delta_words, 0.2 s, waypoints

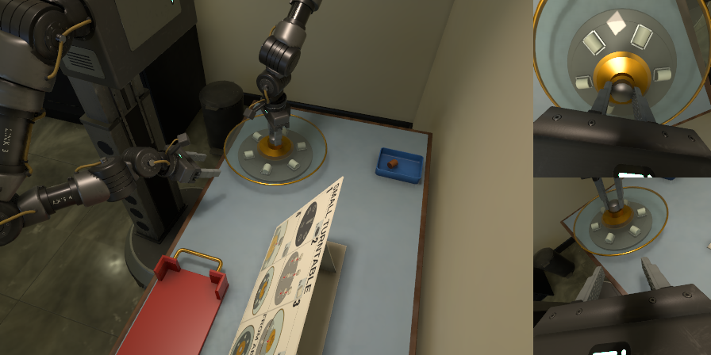R -183 774 730, 64 59 49, 61 0 -79, 66. L 3 805 873, 0 100 0, -37 0 93, 35. Base. Camera 1665, -2 75 66, 100 3 0

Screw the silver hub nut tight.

R right 0 L right 0 tipaway 0 open 19 B500500500
